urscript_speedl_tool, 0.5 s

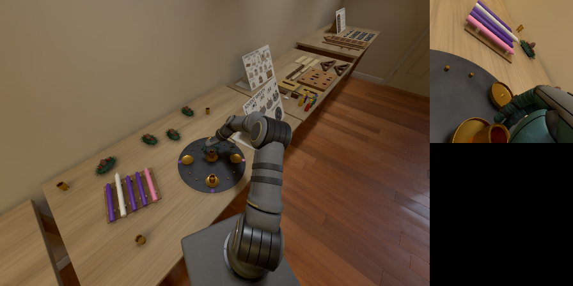R -20 681 545, -1 100 0, -100 -1 -4, 38, tips 13 14 104, 18 65 106, 3 65 106. Base. Head -22 48. Camera 766, 0 74 67, 100 0 0

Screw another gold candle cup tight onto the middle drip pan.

speedl(in_tool([0.001, -0.002, -0.001, 0.00, 0.01, -1.20]), a=5)
rq_move(171)
set_thumb([0.000, 0.010, 0.000])
set_index([0.001, -0.014, 0.000])
set_middle([0.000, -0.012, 0.000])
set_base([0.000, 0.000, 0.000])
set_head([0.00, 0.00])
